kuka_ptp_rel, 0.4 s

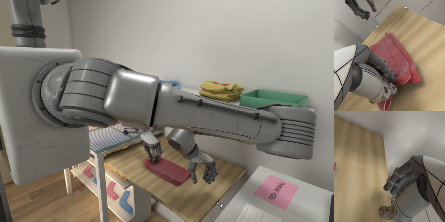R joints 61 56 -81 121 -147 87 -70, 513 -210 816, 0 1 -100, 90 -43 0, 32, tips 15 27 134, 25 75 136, 7 75 135, -12 76 131. L joints 33 46 -54 109 71 -51 -38, 549 116 754, 12 -6 -99, -2 100 -6, 3, tips 18 -47 133, 25 -66 135, 7 -66 135, -12 -61 132. Torso joints 727. Base. Camera -69 -563 1299, 70 66 -29, 69 -72 2

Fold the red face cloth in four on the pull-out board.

R: GRIP(32.1)
L: PTP_REL {A1 1.23, A2 -0.41, A3 0.00, A4 4.91, A5 -6.79, A6 -2.51, A7 7.07}
L: GRIP(0.0)
